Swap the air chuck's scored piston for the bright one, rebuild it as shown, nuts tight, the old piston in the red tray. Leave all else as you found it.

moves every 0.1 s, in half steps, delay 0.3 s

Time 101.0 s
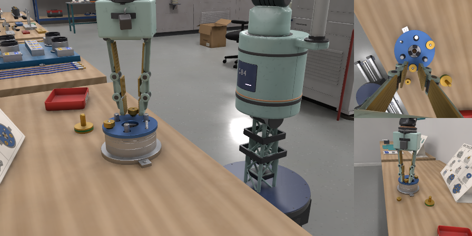C522 R473568449500600500400500508032e524406521

R500500500500580500500
R500500500500578500500
R500500500500578500500
R500500500500580500500
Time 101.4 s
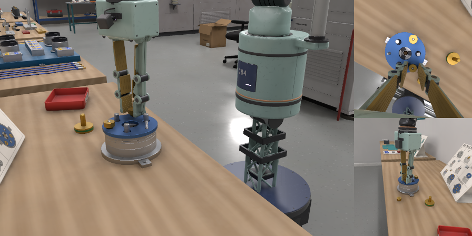C522 R473568449500600500429500570032e525406521

R500500500500580500500
R500500500500580500500
R500500500500580500500
R501500498500580500500
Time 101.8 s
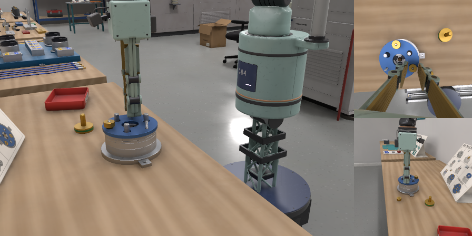C522 R472568449500600500483500598032e525406521

R500500500500580500500
R500500500500580500500
R500500500498580499500
R500500500498580499500
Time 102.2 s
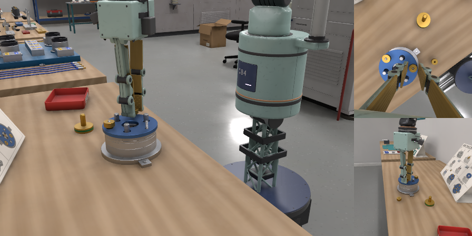C522 R473568449500600500536500593032e525406521

R500500500500578500500
R500500500500578500500
R500500500500580500500
R500498500500564500500
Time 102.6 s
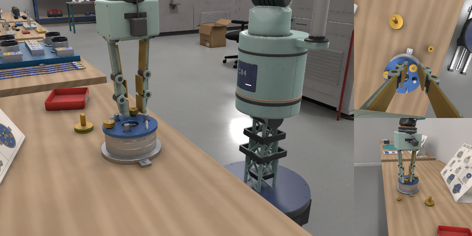C522 R473568449500600500588500548032e524406521

R500500500500532500500
hold
R500500500
R500500500500500500484
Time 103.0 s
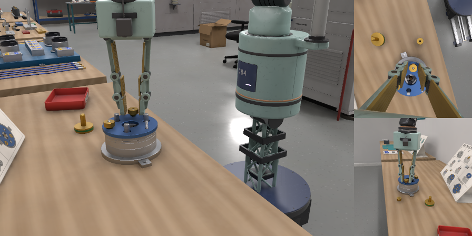C522 R473568449500600500600500498032e524406521

hold
R500500500
hold
hold
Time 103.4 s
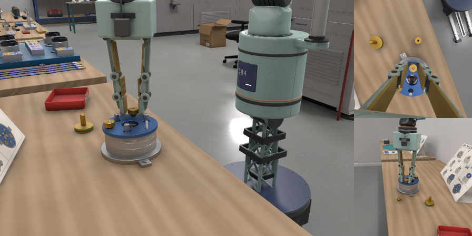C522 R473568449500600500599500490029e524406521

R498500499500498500492
hold
hold
R500500500500466500500
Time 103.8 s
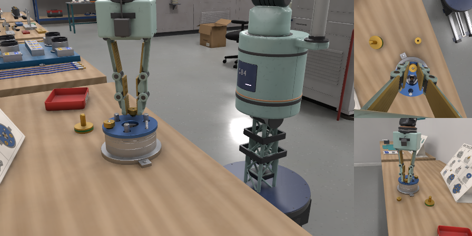C522 R473568449500600500599500490023e524406521

R500500500500432500500
R500500500500420500500
R500500500500420500500
R500500500500420500500
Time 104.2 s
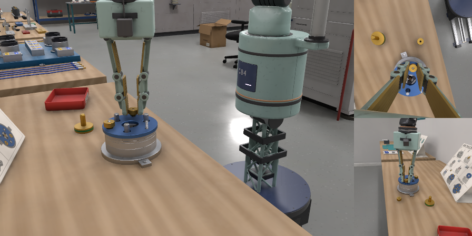C522 R473568449500600500600500509023e524406521

R500500500500422500500
R500500500500422500500
R500500500500420500500
R500498500500420500500
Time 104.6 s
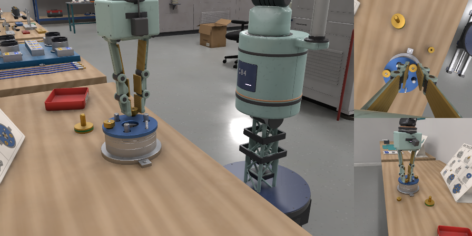C522 R473568449500600500576500565023e524406521

R500498500500420500500
R500498500500420500500
R500498500500420500500
R500498500500420500500
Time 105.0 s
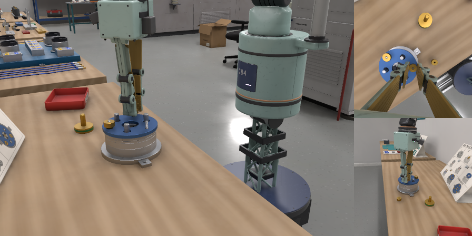C522 R473568449500600500525500597023e524406521

R500498500500420500500
R500498500500420500500
R500498500500420500500
R500498500500420500500
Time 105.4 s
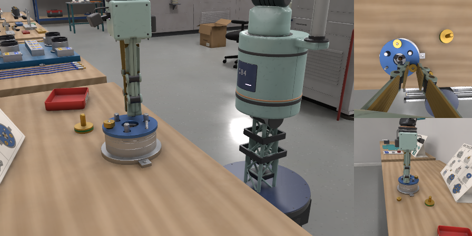C522 R473568449500600500463500593023e524406521

R500498500500422500500
R500498500500420500500
R500496500500420500500
R500496500500420500500
